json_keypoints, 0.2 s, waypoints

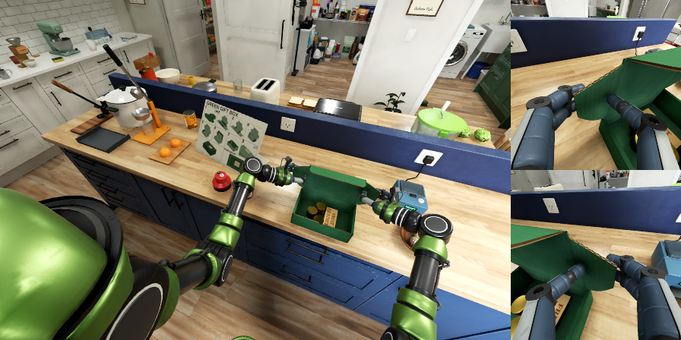R 758 -159 1080, 84 36 -40, 40 -92 1, 30, tips 0 -24 146, 12 23 146, -12 23 146. L 753 128 1078, 82 -42 -40, -46 -89 -1, 30, tips 0 24 145, 12 -23 147, -12 -23 147. Base. Head 25 45. Camera 111 35 1717, 64 30 -71, 42 -91 0
{"right": {"points": [657.1, -202.4, 1128.6, 748.2, -136.2, 1080.2, 768.0, -181.9, 1080.5], "thumb": [0.0, -23.9, 145.7], "index": [11.5, 22.8, 146.4], "middle": [-11.5, 23.1, 146.4]}, "left": {"points": [655.2, 177.7, 1126.3, 741.4, 105.3, 1077.7, 764.6, 150.1, 1078.3], "thumb": [0.0, 24.4, 145.5], "index": [11.5, -22.9, 146.8], "middle": [-11.5, -23.4, 146.6]}, "base": [0.0, 0.0, 0.000], "head": [0.436, 0.784]}

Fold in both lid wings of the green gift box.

{"right": {"points": [637.5, -164.3, 1134.5, 743.3, -129.8, 1083.1, 747.9, -179.5, 1083.2], "thumb": [0.0, -23.8, 145.6], "index": [11.5, 22.2, 145.6], "middle": [-11.5, 22.2, 145.6]}, "left": {"points": [632.7, 135.2, 1132.6, 737.7, 99.6, 1080.7, 743.0, 148.3, 1081.0], "thumb": [0.0, 23.9, 144.9], "index": [11.5, -22.8, 146.1], "middle": [-11.5, -22.8, 146.7]}, "base": [-0.3, -0.4, -0.001], "head": [0.434, 0.785]}
